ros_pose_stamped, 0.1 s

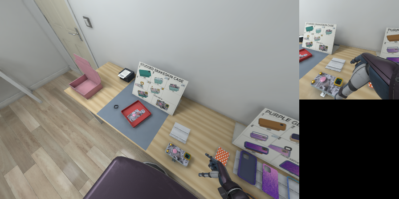R 299 -145 182, 0 61 -79, 100 0 0, 61, tips 12 -11 103, 13 89 104, 6 37 62, -8 34 55, -18 33 50. Base. Camera 110 38 770, 49 34 -80, 56 -83 0
pose: {position: {x: 0.2993, y: -0.1454, z: 0.1817}, orientation: {x: -0.669, y: -0.669, z: -0.229, w: 0.228}}
gripper: {position: 0.0611}
thumb: {thumb_x: 0.0123, thumb_y: -0.0107, thumb_z: 0.1032}
index: {index_x: 0.0130, index_y: 0.0892, index_z: 0.1038}
middle: {middle_x: 0.0057, middle_y: 0.0368, middle_z: 0.0621}
ring: {ring_x: -0.0084, ring_y: 0.0339, ring_z: 0.0554}
little: {little_x: -0.0181, little_y: 0.0328, little_z: 0.0500}
base: {forward: 0.0000, left: 0.0000, turn_left: 0.000}

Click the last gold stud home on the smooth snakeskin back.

finished: true
